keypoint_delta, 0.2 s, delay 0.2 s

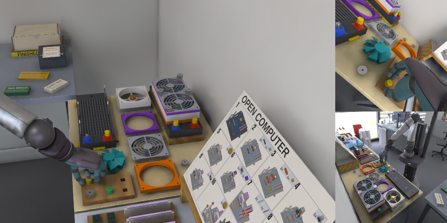R -217 816 885, 0 100 0, 92 0 39, 27, tips 15 26 125, 24 68 126, 6 68 125, -10 40 66, -22 39 60. Base. Camera 848, 1 54 84, 100 -2 0

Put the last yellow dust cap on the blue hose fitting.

R500500500511500505489500495t500507500i500493500m500495501r500500500l500500500 B500500500
